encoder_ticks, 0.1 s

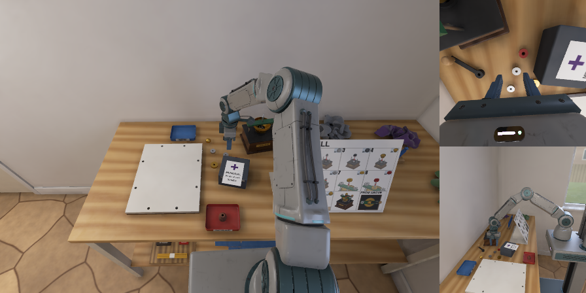R joints 9 56 25 84 -29 46 -60, 649 71 86, 0 0 -100, -100 6 0, 44. Torso joints 591. Base. Head -3 49. Camera 2 146 800, 66 -3 -75, -5 -100 0
2152,2685,2335,3005,1718,2575,1366,44,591,0,0,2048,2015,2602

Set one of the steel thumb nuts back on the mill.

2112,2703,2292,3020,1739,2526,1498,44,592,0,0,2048,2015,2601
